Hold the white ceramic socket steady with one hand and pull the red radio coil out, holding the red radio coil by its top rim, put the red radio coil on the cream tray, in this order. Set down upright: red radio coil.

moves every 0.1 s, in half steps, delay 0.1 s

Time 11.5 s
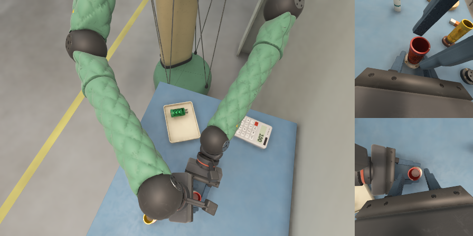C566 R521645248543590498495500400052e435604360 L520660245473557423406500533043e595592396

L500508508
L500510508
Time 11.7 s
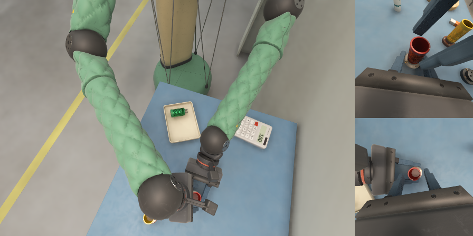C566 R521645248543590498495500400052e435604360 L520660245473557422406500533043e595592396

hold
hold
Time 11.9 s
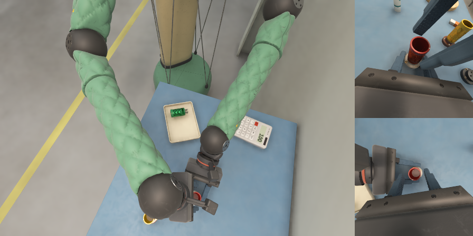C566 R521645248543590498496500400052e435604360 L520660245473556422406500533043e594593396

hold
hold
